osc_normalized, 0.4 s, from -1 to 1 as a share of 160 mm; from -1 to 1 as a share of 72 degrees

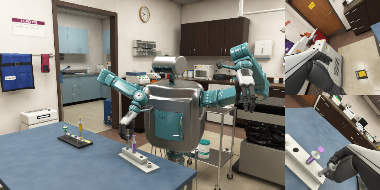R 498 -103 99, 0 0 -100, 93 -37 0, 10, tips 16 33 124, 24 59 125, 6 57 125. L 547 429 336, 0 0 -100, -94 -35 0, 96, tips 15 12 123, 21 -106 124, 4 -106 125. Base. Camera 1430 448 508, -88 -44 -17, -45 90 0

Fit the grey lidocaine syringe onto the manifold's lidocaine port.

[-0.010, -0.038, 0.486, 0.001, -0.001, 0.021, 1.00, 0.001, 0.015, -0.006, 0.000, -0.006, 0.000, 0.002, -0.007, -0.002, 0.000, 0.000, 0.000, 0.000, 0.000, 0.000, -1.00, 0.000, 0.000, 0.000, 0.000, 0.000, 0.000, 0.000, 0.000, 0.000, 0.000, 0.000, 0.000]
